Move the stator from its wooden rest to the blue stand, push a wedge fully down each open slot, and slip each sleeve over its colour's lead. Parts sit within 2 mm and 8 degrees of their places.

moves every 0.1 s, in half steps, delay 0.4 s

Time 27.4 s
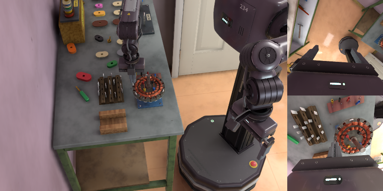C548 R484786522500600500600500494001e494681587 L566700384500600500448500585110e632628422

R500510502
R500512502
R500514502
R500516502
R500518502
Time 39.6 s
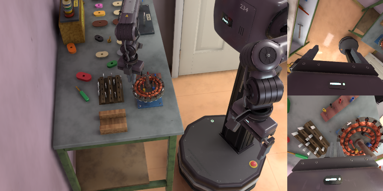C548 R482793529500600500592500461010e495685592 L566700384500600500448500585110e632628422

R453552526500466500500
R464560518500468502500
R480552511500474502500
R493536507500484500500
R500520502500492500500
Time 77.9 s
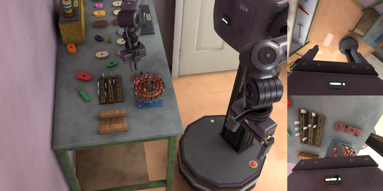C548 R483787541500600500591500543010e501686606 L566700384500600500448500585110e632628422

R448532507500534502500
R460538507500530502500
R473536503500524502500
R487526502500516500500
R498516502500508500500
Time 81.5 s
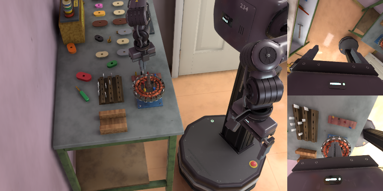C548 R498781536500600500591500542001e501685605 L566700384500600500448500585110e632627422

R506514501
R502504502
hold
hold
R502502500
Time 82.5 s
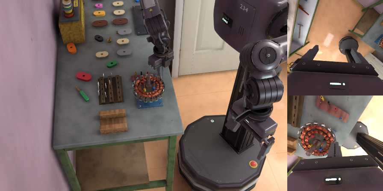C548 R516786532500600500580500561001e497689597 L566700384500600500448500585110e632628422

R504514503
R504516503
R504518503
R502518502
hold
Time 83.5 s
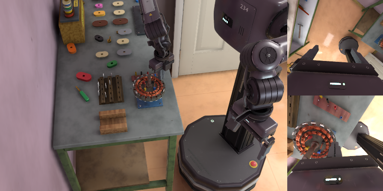C548 R517791531500600500579500561001e497691596 L566700384500600500448500585110e632628422

hold
hold
hold
hold
R502496500
R502484500
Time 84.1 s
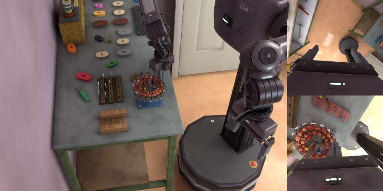C548 R517791531500600500580500560008e497691595 L566700384500600500448500585110e632628422

R502472502
R505480507
R508496510
R506506509
R503512505
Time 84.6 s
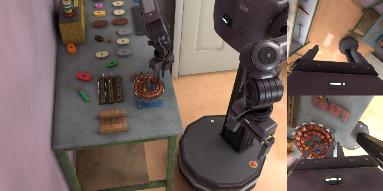C548 R517789531500600500580500560010e497690596 L566700384500600500448500585110e632628422

R502516502
R504518503
R505522505
R503524505
R501518504
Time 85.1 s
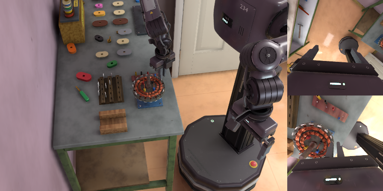C548 R518790533499600500580501560010e497691597 L566700384500600500448500585110e632628422

R501510504
R500494502
R493480503
R472468511500506500500e504476521
R445462521500512500500e512472535
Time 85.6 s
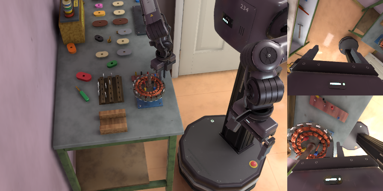C548 R518793533499600500580500560010e498692597 L566700384500600500448500585110e632628422

R423474523500514500500e513476531
R408490516500514500500
R401498498500514500500
R400500482500514500500
R403500474500514500500
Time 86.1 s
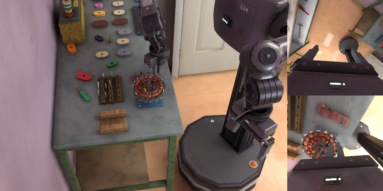C548 R509786536500600500583500555010e499688602 L566700384500600500448500585110e632628422

R405502473500516500500
R409514473500516502500e478504441
R411526474500514502500
R411532474500514502500
R413538474500516502500
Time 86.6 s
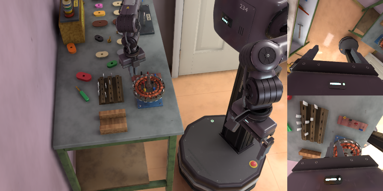C548 R481786532501600500590499543010e498687599 L566700384500600500448500585110e632628422

R425544478500514502500
R440546483500512502500
R465540492500508502500
R488528500500504502500
R499514504
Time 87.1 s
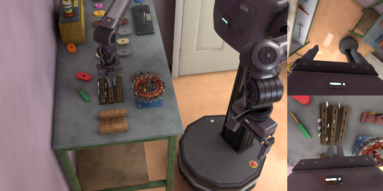C548 R455796524500600500596499528010e493692578 L566700384500600500448500585110e632628422

hold
hold
hold
R504506503500502500500
R504512503500504500500
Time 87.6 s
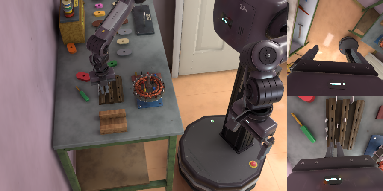C548 R450803523500600500597500524010e493697571 L566700384500600500448500585110e632628422

R504514503
R504510503
R502506502
hold
hold
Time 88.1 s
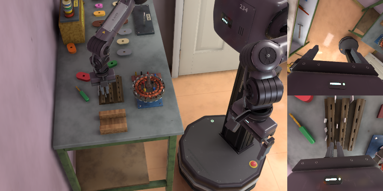C548 R450805523500600500597500523010e493698571 L566700384500600500448500585110e632628422

R502498502498500500490
hold
R504498503
hold
hold
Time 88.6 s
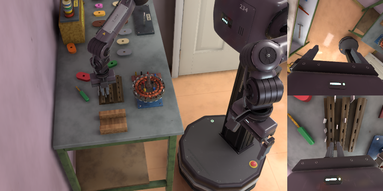C548 R450806523500600500597500523010e494699570 L566700384500600500448500585110e632628422

hold
R502496502
R502484502
R504470501
R508446503e494470513
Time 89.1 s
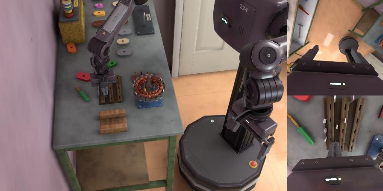C548 R450806523500600499597500523001e494699571 L566700384500600500448500585110e632628422

R519428507e493458527
R544432514500498500500
R572448519
R586456522500498500500
R589462522
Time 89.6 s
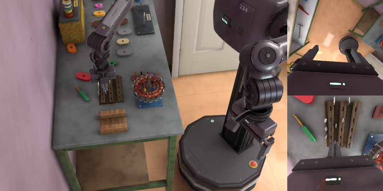C548 R451797523500600499597500522001e493695574 L566700384500600500448500585110e632628422

R589466522500496498500
R589472522
R591482523e512490533
R594492521500498500500
R596498519500496500500
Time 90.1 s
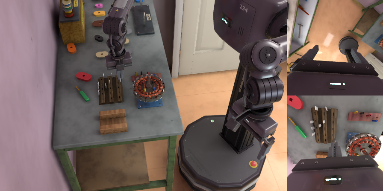C548 R471784528499600499597501524001e495687592 L566700384500600500448500585110e632628422

R597500515
R594500499500498498500
R589502479
R578508463500498500500
R562516460500498500500
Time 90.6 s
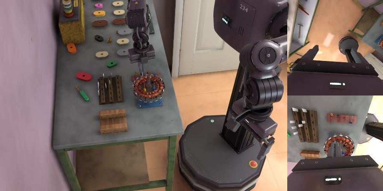C548 R497781534499600499596501527001e499686603 L566700384500600500448500585110e632628422

R538520472500498498500e484510452
R516522491
R506512499
R503504505
hold
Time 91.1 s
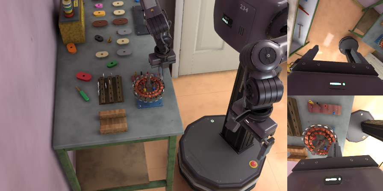C548 R518783527500600500596500529001e496690594 L566700384500600500448500585110e632628422

hold
hold
hold
R500498500
hold
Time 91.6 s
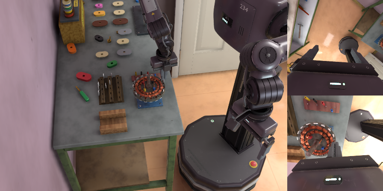C548 R519786526500600500596500529001e495691591 L566700384500600500448500585110e632628422

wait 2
R502506500
R502510500500502502500
R502510502
R502512502500500500500
R502514502
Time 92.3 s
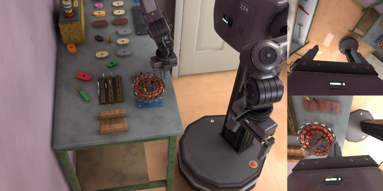C548 R519786526500600500596500529001e495691591 L566700384500600500448500585110e632628422

R502516502
R504518503
R502516502
R502512502
hold
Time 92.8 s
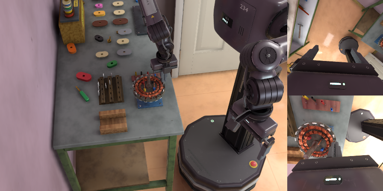C548 R519789526500600500596500528001e495692590 L566700384500600500448500585110e632628422

hold
hold
R500504502500500500510
R500504502500500500509
hold
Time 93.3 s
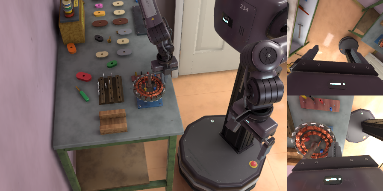C548 R519791526500600500596500528001e495694589 L566700384500600500448500585110e632628422

hold
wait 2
R502496502
R502484502
R502474502
R508482503
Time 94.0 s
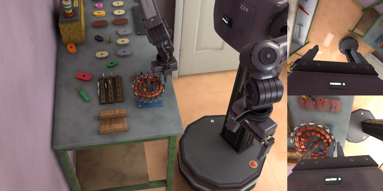C548 R519792526500600500596500528010e495694589 L566700384500600500448500585110e632628422

R511496504
R509506504
R504510503
R502514502
R504520503
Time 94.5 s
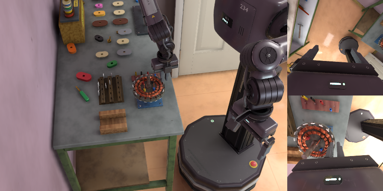C548 R520788526500600500596500528010e495693590 L566700384500600500448500585110e632628422

R506522503
R504522503
R502516502
R499508504
R497494504
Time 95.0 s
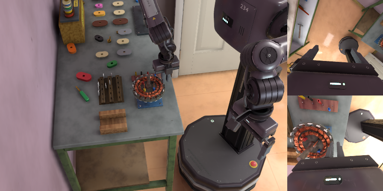C548 R521791526500600500596500528010e495694589 L566700384500600500448500585110e632628422

R493480507
R475468524500502500500
R454464540500506500500
R432476549500508500500e521472563
R416492548500506500500e521474555
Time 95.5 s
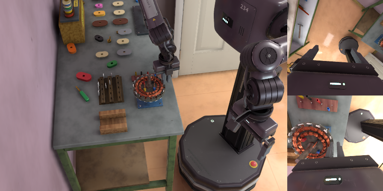C548 R521792526500600500596500529010e496695589 L566700384500600500448500585110e632628422

R406498534500506500500
R401500519500508500500
R400500512500508502500
R403504511500506502500
R404514511500506500500
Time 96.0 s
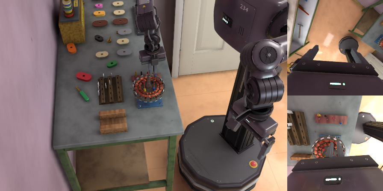C548 R501786538500600500597500523010e501687605 L566700384500600500448500585110e632628422

R406526512500506500500
R407534510500508502500
R411538508500508502500e480510452
R423542509500506502500
R438544507500506502500
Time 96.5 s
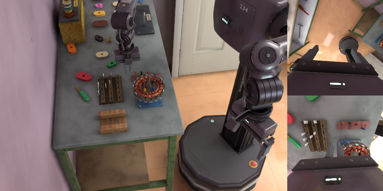C548 R476788540501600500599499517010e500687604 L566700384500600500448500585110e632628422

R466540506
R487528504
R498512502
R504502503
hold
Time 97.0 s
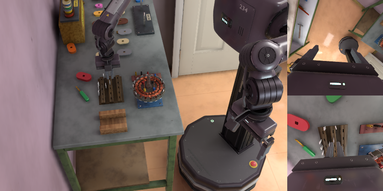C548 R454801542500600500599500511010e496693591 L566700384500600500448500585110e632628422

hold
R504506501
R504514501
R504514501
R502510500
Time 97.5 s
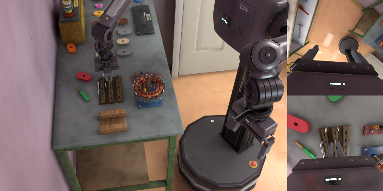C548 R453803542500600500599500511010e495694590 L566700384500600500448500585110e632628422

hold
hold
R502498500500498500490
hold
R502498500500500500500
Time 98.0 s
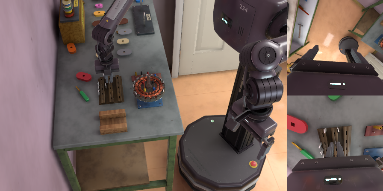C548 R454806542500600500599500511010e495695589 L566700384500600500448500585110e632628422

hold
R502498500
R502486502
R504470501
R508446499500502500500
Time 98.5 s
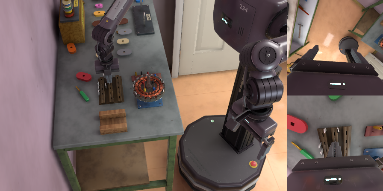C548 R454806542500600500599500511001e495695589 L566700384500600500448500585110e632628422

R518428499500504500500
R545432496500506500500
R575448491500506500500
R588458487500506500500e512482533
R590462488500506500500e510484524
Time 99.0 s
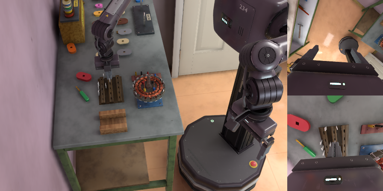C548 R455795542500600500600500510001e496691594 L566700384500600500448500585110e632628422

R590466488500506498500
R592470488500506498500
R594480486500504500500
R594492486500504500500
R596498485500506498500
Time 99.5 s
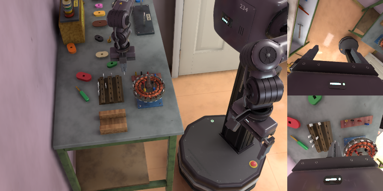C548 R476784539499600500600501504001e499686602 L566700384500600500448500585110e632628422

R595500479500506498500
R586500463500506500500e476504451
R577502447500506500500e467494425
R562508440500504498500e469500415
R545516443500504498500e476506418
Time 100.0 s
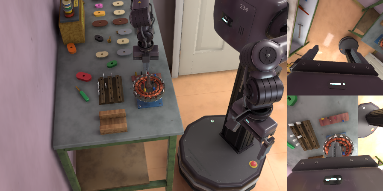C548 R504781534500600500600500499001e500688603 L566700384500600500448500585110e632628422

R525520464500504500500e487512447
R510520488
R504514501
hold
hold
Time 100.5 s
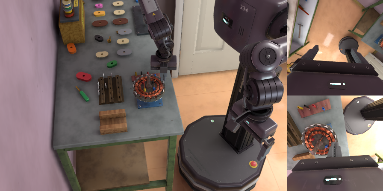C548 R519783520500600500600500494001e494688585 L566700384500600500448500585110e632628422

hold
R500504500
R502508498500502500500
R502510500
R502512502
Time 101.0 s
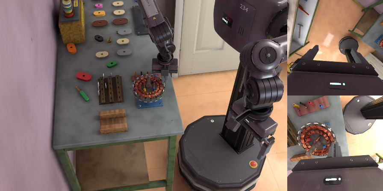C548 R519786520500600500600500494001e493690582 L566700384500600500448500585110e632628422

R501514504
R503516505
R503518505
R502516502
R502512502
